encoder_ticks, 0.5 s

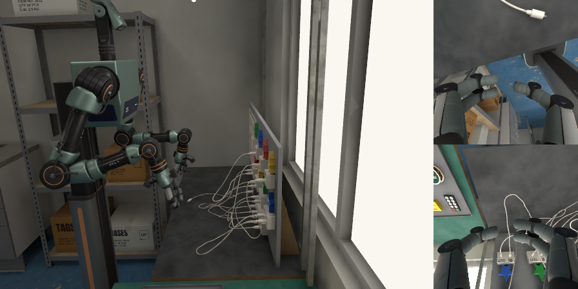R joints -30 13 138 7 -85 -81, 333 -262 219, 37 0 -93, 0 100 0, 22, tips 0 -20 129, 12 19 131, -12 19 131. L joints -20 11 114 5 -109 72, 251 301 118, -24 10 -96, -36 -93 0, 22, tips 0 20 129, 12 -19 130, -12 -19 130. Torso joints 888. Base. Camera 495 -1320 740, -1 96 -27, 100 0 -3
1703,2192,3622,2133,1077,1130,22,0,-20,129,12,19,131,-12,19,131,1822,2169,3349,2106,812,2867,22,0,20,129,12,-19,130,-12,-19,130,888,0,0,2048

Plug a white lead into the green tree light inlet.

1703,2192,3622,2134,1077,1131,22,0,-20,129,12,19,130,-12,19,131,1896,2155,3247,2218,845,3335,22,0,20,129,12,-19,130,-12,-19,130,888,0,0,2048
